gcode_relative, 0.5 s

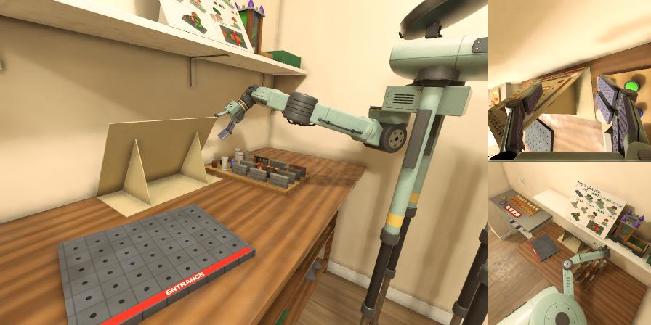R 824 327 197, 32 66 -68, 3 -72 -69, 83. Base. Camera -10 969 355, 68 -68 -28, -69 -72 6

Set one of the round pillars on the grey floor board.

G91 G1 X-23.2 Y-31.8 Z-45.5 A-17.1 B7.7 C-1.1 S44.1
